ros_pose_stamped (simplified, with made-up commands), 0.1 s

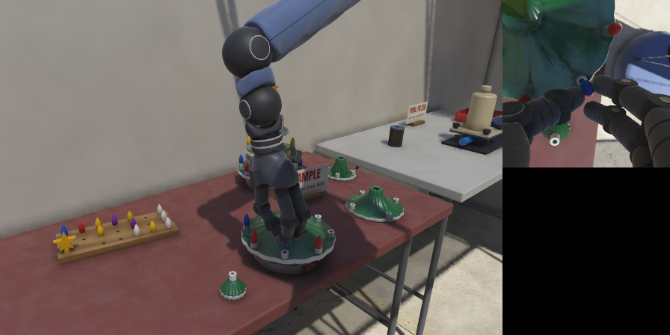R 479 -423 858, -18 1 -98, -83 54 16, 2, tips 0 -13 176, 15 15 178, -15 8 176. Base. Camera 337 239 1268, 28 -89 -37, -95 -30 0
pose: {position: {x: 0.4789, y: -0.4228, z: 0.8577}, orientation: {x: 0.477, y: -0.874, z: -0.048, w: 0.080}}
gripper: {position: 0.0023}
thumb: {thumb_x: 0.0000, thumb_y: -0.0131, thumb_z: 0.1755}
index: {index_x: 0.0152, index_y: 0.0152, index_z: 0.1782}
middle: {middle_x: -0.0152, middle_y: 0.0082, middle_z: 0.1760}
base: {forward: 0.0000, left: 0.0000, turn_left: 0.000}

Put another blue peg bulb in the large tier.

pose: {position: {x: 0.4790, y: -0.4221, z: 0.8564}, orientation: {x: 0.473, y: -0.876, z: -0.046, w: 0.085}}
gripper: {position: 0.0000}
thumb: {thumb_x: 0.0000, thumb_y: -0.0074, thumb_z: 0.1733}
index: {index_x: 0.0152, index_y: 0.0069, index_z: 0.1750}
middle: {middle_x: -0.0152, middle_y: 0.0087, middle_z: 0.1755}
